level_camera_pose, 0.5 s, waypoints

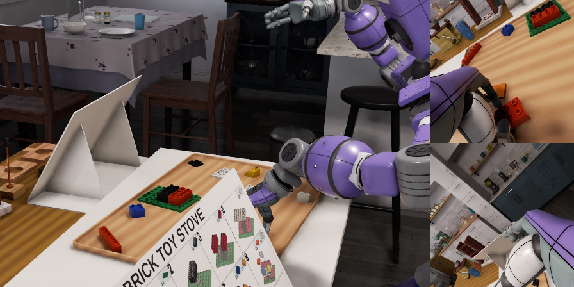R 207 264 1832, -53 21 -82, -82 12 56, 96, tips 15 -12 123, 21 106 124, 4 106 125, -13 107 122. L 87 656 1250, 1 100 0, 99 -1 -11, 11, tips 18 -29 106, 18 -66 108, 7 -44 65, -10 -41 58. Base. Camera 680, 1 33 94, 100 -3 0
R552566708447521418418512556096t500500500i500500500m500500500r500500500 L522664563501600500599499489011t500500500i500500500m500500500r500500500 B500500500

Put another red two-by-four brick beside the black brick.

L522658562501600500599499489000t500491496i502510495m500499497r500499498
